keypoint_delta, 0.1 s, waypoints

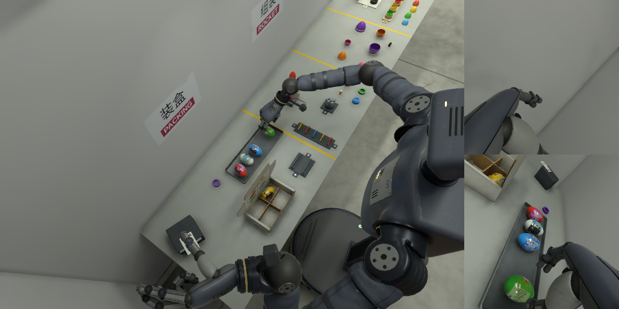R 78 1130 734, -8 99 9, -77 0 -63, 50, tips 15 14 125, 24 79 125, 6 79 125, -10 40 66, -22 39 60. L -174 544 57, -86 2 51, 50 22 83, 96, tips 15 12 123, 23 -106 124, 6 -106 125, -10 -40 66, -22 -39 60. Camera 2030, -8 89 46, 100 9 0

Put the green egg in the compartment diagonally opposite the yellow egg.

R501502500503500505496500499t500500500i500500500m500499500r500500499l500500500 L501500500499499501499499501t500500500i499500500m500500500r500500500l500500500
